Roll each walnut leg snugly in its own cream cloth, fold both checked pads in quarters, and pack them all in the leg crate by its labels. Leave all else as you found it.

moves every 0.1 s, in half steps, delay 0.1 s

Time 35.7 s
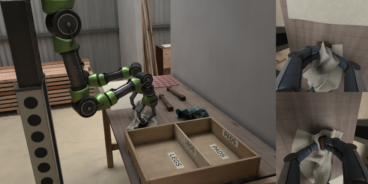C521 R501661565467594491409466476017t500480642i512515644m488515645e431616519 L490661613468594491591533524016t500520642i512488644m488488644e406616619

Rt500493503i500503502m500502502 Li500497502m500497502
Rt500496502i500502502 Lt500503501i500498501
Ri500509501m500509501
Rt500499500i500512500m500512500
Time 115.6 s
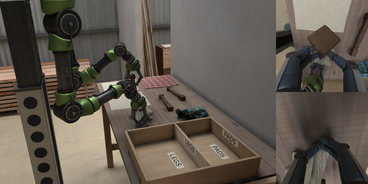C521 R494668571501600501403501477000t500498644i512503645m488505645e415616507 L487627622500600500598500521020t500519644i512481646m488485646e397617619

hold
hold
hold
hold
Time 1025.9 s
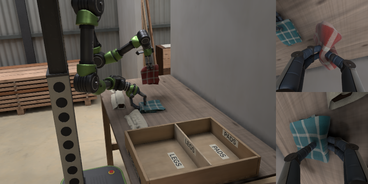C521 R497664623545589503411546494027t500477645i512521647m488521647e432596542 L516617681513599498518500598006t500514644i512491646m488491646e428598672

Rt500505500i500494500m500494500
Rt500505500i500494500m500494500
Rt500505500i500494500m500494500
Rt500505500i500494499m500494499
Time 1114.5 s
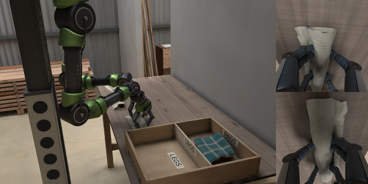C521 R499666560494599510403496476037t500473646i512527646m488527647e428610486 L493666587499599490597504524037t500528646i512473647m488474647e392609609

Rt500505500i500495500m500495500 Lt500495500i500505500m500506500
Rt500505500i500495500m500495500 Lt500495500i500505500m500506500
Rt500506500i500494500m500494500 Lt500494500i500505500m500507499
Rt500501499 Lt500499499i500506500m500508499
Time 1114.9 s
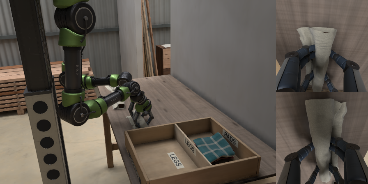C521 R499666560494599510403496476031t500476647i512523648m488523648e428610486 L493666587499599490597504524029t500525647i512478647m488478648e392609609

Ri500493499m500496499 Lm500504499
Ri500492499m500498499 Li500507499
Rt500502499 L498500499i500508499
Rt500502499i500497499m500498499 Lt500498499m500502499
Rt500508498i500494498m500494499 Li500503499m500503499
Rt500514496i500489496m500490497 Lt500491498i500507497m500508498
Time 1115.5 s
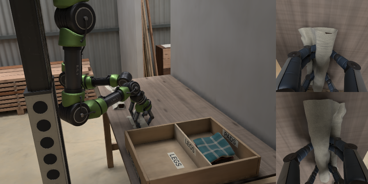C521 R499666560494599510403496476031t500473646i512521648m488521647e428610486 L493666587499599490597504524029t500527646i512481648m488480647e392609609

Rt500518494i500486495m500487496 Lt500485496i500511495m500512496
Lt500482494i500514494m500514495
Li500514495
hold
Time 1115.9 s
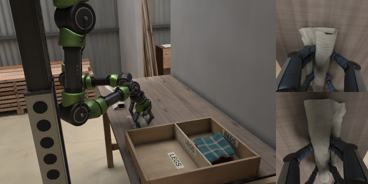C521 R499666560494599510403496476030t500474645i512521647m488521647e428610486 L493666587499599490597504524028t500526645i512482647m488481647e392609609

hold
hold
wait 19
R498494499 L498494499
R498488499 L498488499
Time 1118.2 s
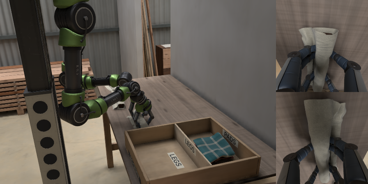C521 R499666560494599510403496476029t500475645i512521647m488521647e428610486 L493666587499599490597504523027t500525645i512482647m488481647e392609609

R498480499 L498480499
R498472499 L498472499
R498468499 L498466499
R498466499 L498464499
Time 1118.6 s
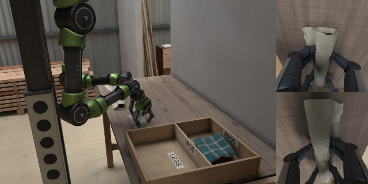C521 R499664560494599510403496476029t500475645i512521647m488521647e428610486 L493663587499599490597504523027t500525645i512482647m488481647e392609609

R499464497499500497500 L497464497499500497500
R497464497 L497466497
R496466494500498496500 L496466494501498496500
R497466492 L494466493
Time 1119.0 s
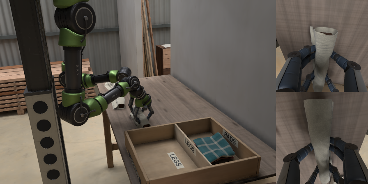C521 R499658560494599509403497476029t500475645i512521647m488521647e428610486 L492658587500599489597503523027t500525645i512482647m488481647e392609609

R496466490501498496500 L493466491501498496500
R496468490501498496500 L493468491
R495474491 L493474491501498496500
R495480491 L494480493
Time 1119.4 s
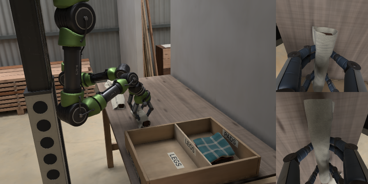C521 R499652559496599510403499475029t500475645i512521647m488521647e427609485 L492652585502599490597501524027t500525645i512482647m488481647e392609610

L496488494
hold
hold
hold
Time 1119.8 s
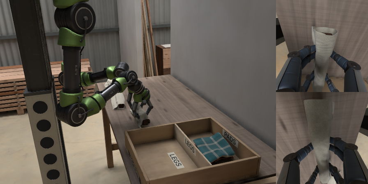C521 R498650558497599510403500474029t500475645i512521647m488521647e426609484 L491650584503600491597500525026t500525645i512482647m488481647e391609610

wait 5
R500492500 L498492499
R500484500501498498500 L500484500
R501472496 L501472498499498497500
R504462495 L502462494
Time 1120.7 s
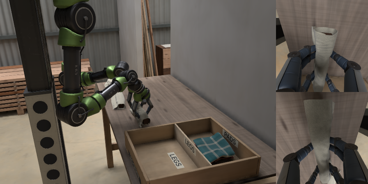C521 R498649558497599510403500474029t500475645i512521647m488521647e426609484 L491649584503600491597500525026t500525645i512482647m488481647e392609610

R506456491501498498500 L504456491501498498500
R506456490 L505456487501498498500
R508458486499498497500 L506458485501498498500
R509460484499498497500 L507460483
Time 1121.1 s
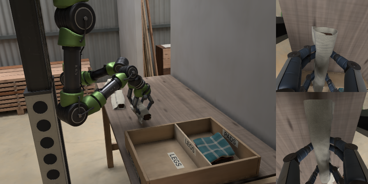C521 R500642556498599511404501473029t500475645i512521647m488521647e426609485 L492642583504599491596498526026t500525645i512482647m488481647e394610610

R508462480 L508462480501498498500
R509464478 L510464476
R511466472501500498500 L511468472501500498500
R510470470 L512470470
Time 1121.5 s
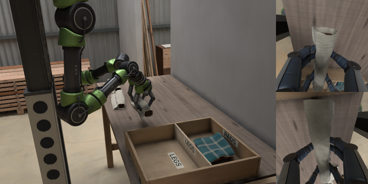C521 R502636553499599510404502472029t500475645i512521647m488521647e426610486 L494636580505599491596498527026t500525645i512482647m488481647e398610609

R509476471501500498500 L511476472501500498500
R506482479 L507482477
R503490486 L503488486
L500494494
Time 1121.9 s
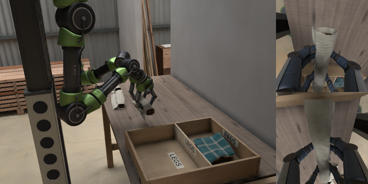C521 R504632549500599511404503473029t500475645i512521647m488521647e425609487 L496632575506599491596497527026t500525645i512482647m488481647e403611608

hold
hold
hold
hold
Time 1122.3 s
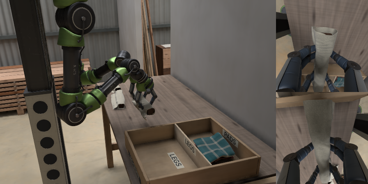C521 R504632548500599511404503473029t500475645i512520647m488521647e425609487 L496632575506599491596497527026t500525645i512482647m488481647e404611607

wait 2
B500498500
B500496500
B500495500
B500495500
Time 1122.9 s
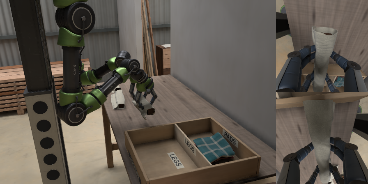C521 R504632547500599511404503473028t500475645i512520647m488521647e425609486 L496632574506599491596497527026t500525645i512482647m488481647e404611607

B500494500
B500493500
B500492500
B500492500
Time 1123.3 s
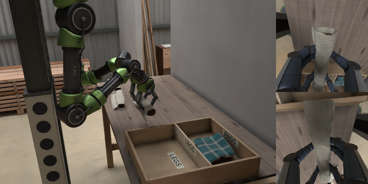C521 R505632545500599511404503473028t500475645i512520647m488521647e426609484 L497632571506599491596497527026t500525645i512482647m488481647e404611604

B500491500
B500490500
B500490500
B500490500
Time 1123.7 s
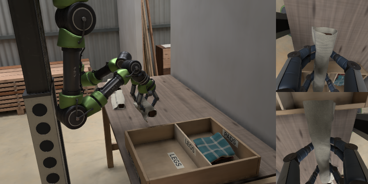C521 R506632541500599511404503473028t500476645i512520647m488521647e427609480 L498632567506599491596497527026t500525645i512482647m488481647e405611600

B500489500
B500489500
B500490500
B500490500
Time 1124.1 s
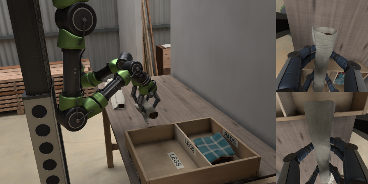C521 R507632536500599511404503473028t500476645i512520647m488521647e428609475 L499632563506599491596497527026t500525645i512482647m488481647e407611596

B500490501
B500491501
B500492500
B500492499
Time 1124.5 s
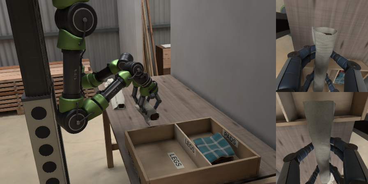C521 R508632532500599511404503473028t500476645i512520647m488521647e429609471 L500632559506599491596497527026t500525645i512482647m488481647e408611592

B500493500
B500494500
B500495500
B500495500
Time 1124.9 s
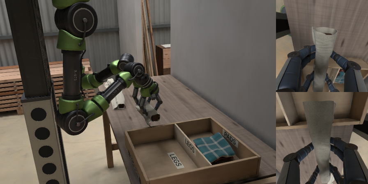C521 R509632529500599511404503473028t500476645i512520647m488521647e430609468 L501632556506599491596497527026t500525645i512482647m488481647e409611589

B500496500
hold
hold
B500499500
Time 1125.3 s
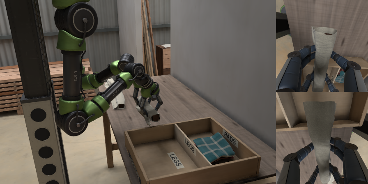C521 R509632528500599511404503472025t500477644i512519647m488520647e430609467 L502632554506599491596497527026t500525645i512482647m488481647e409611587

hold
B500498500
B500496500
B500494500
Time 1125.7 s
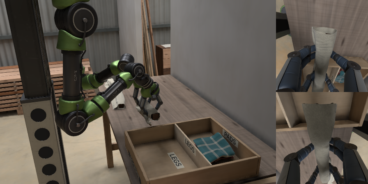C521 R509632527500599511404503472024t500477644i512518646m488520646e430609466 L502632554506599491596497527026t500525645i512482647m488481647e409611587

B500493500
B500493500
B500492500
B500491500
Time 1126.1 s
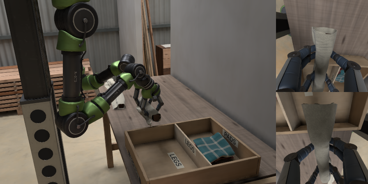C521 R510632524500599511404503472024t500478644i512518646m488520646e431609463 L503632551506599491596497527026t500524645i512482647m488481647e410611584

B500491500
B500491500
B500490500
B500489501
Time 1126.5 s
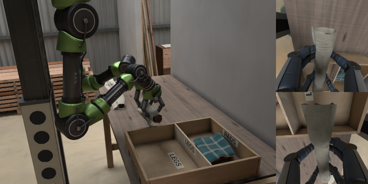C521 R511632520500599511404503472024t500478644i512518646m488520646e432609460 L504632547506599491596497527026t500524645i512482647m488481647e411611580

B500489501
B500490500
B500490500
B500491500
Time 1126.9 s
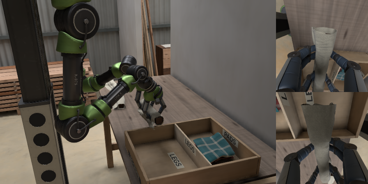C521 R512632516500599511404503472024t500478644i512518646m488519646e433609455 L505632542506599491596497527026t500524645i512482647m488481647e412611576

B500491500
B500492500
B501492500
B501493500
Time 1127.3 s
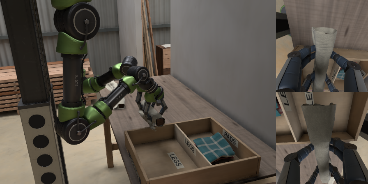C521 R513632512500599511404503472024t500478644i512518646m488519646e434609451 L506632539506599491596497527026t500524645i512482647m488481647e413611572

B500494500
B499495500
B500497500
B500498500
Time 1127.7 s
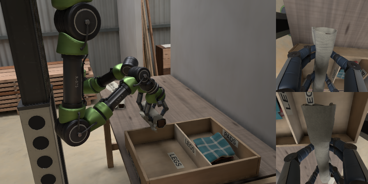C521 R514632510500599511404503472023t500478644i512517646m488519646e435609449 L507632536506599491596497527026t500524645i512482647m488481647e414611569

hold
hold
B500499500
B500497500
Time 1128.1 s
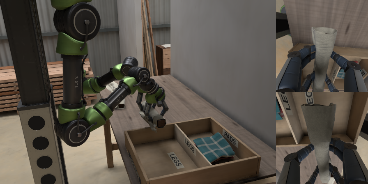C521 R514632510500599511404503472023t500478644i512517646m488519646e435609448 L506632536506599491596497527026t500524645i512482647m488481647e414611569

B500496500
B500495500
B500494500
B500492500
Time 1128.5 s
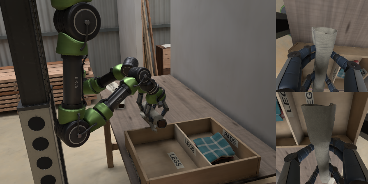C521 R515632508500599511404503472023t500478644i512517646m488519646e436609447 L507632534506599491596497527026t500524645i512482647m488481647e414611567

B500492500
B500491500
B500491500
B500490500
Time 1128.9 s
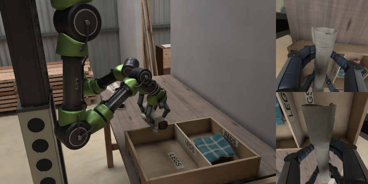C521 R516632504500599511404503472023t500478644i512517646m488519646e437609443 L508632531506599491596497527026t500524645i512482647m488481647e415611564

B500490500
B500490500
B500490500
B500490500
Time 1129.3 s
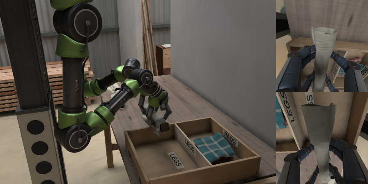C521 R517632500500599511404503472023t500478644i512517646m488519646e438609439 L509632526506599491596497527026t500524645i512482647m488481647e416611559

B500490500
B500490500
B500491500
B500492500
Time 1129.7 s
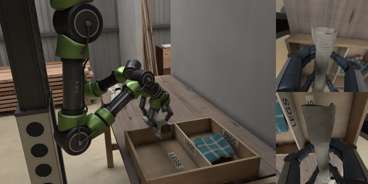C521 R518632496500599511404503472023t500478644i512517646m488519646e439609435 L510632522506599491596497527026t500524645i512482647m488481647e418611555

B500492500
B500493500
B500495500
B500496500
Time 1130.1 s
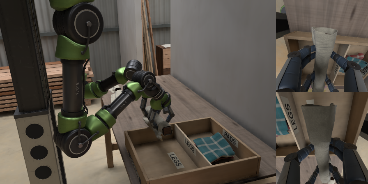C521 R519632492500599511404503472023t500478644i512517646m488519646e440609431 L511632519506599491596497527026t500524645i512482647m488481647e418611552

B500497500
B500498500
hold
B500499500
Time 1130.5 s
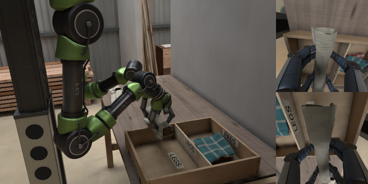C521 R519632491500599511404503472023t500478644i512517646m488519646e440609430 L511632518506599491596497527026t500524645i512482647m488481647e419611550

B501498500
B501497500
B500496500
B499495500
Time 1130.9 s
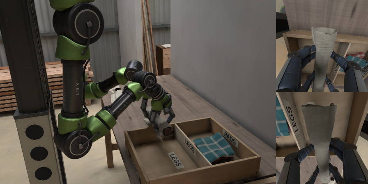C521 R520632491500599511404503472023t500478644i512517646m488519646e441609429 L512632517506599491596497527026t500524644i512482647m488481647e419611550

B500494500
B500494500
B500493500
B500492500
